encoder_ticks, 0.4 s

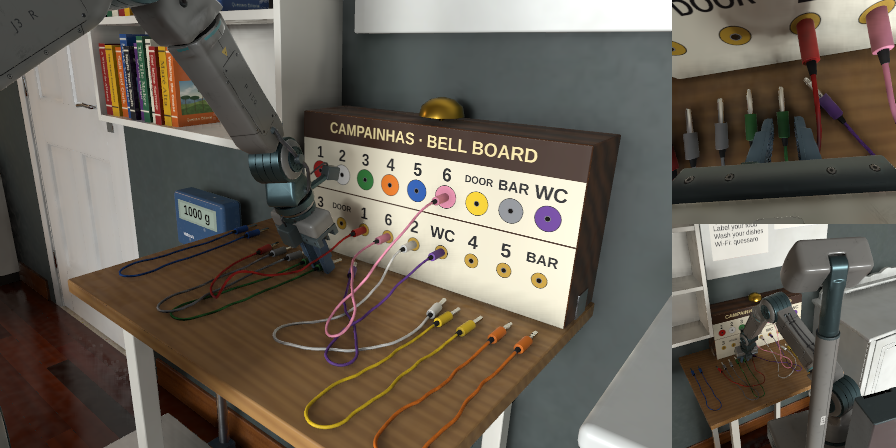R joints -21 54 -5 90 -8 11 21, 693 182 15, 43 4 -90, 11 -99 0, 24. Torso joints 575. Camera 160 -542 394, 58 75 -32, 79 -61 1
1804,2663,1988,3076,1955,2173,2283,24,575

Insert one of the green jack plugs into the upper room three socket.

1804,2664,1988,3075,1955,2171,2284,0,575
